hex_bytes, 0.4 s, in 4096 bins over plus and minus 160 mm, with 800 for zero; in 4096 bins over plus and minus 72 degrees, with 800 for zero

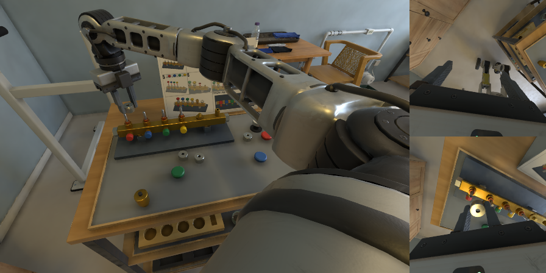R -234 299 453, 1 100 -1, 65 0 76, 31. L -425 196 -60, 0 100 0, 69 0 73, 110. Base. Head -47 43. Camera 1269, 0 69 73, 100 0 0

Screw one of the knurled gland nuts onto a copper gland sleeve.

8E176A81B8007FE7C5C52800800800800800800000800800800800800
